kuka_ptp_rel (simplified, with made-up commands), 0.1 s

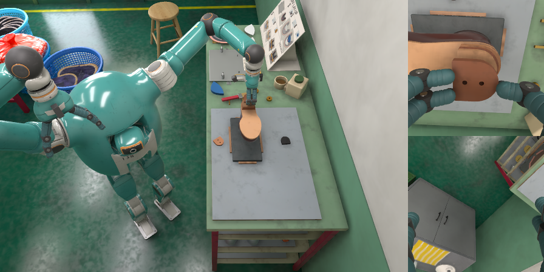R joints -13 147 84 86 -39 115 150, 256 -178 572, 20 1 -98, 0 100 1, 126, tips 0 -75 146, 12 74 147, -12 74 147. L joints 116 126 -100 115 -75 95 151, 271 514 252, 2 0 -100, -76 65 -2, 41, tips 0 29 130, 12 -29 131, -12 -29 131. Torso joints 482. Base. Camera 851 -198 1225, -46 36 -81, 64 77 -2

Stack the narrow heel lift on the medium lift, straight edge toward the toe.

L: PTP_REL {A1 -0.19, A2 -0.04, A3 -0.17, A4 0.09, A5 -0.09, A6 -0.35, A7 0.03}
L: GRIP(26.3)
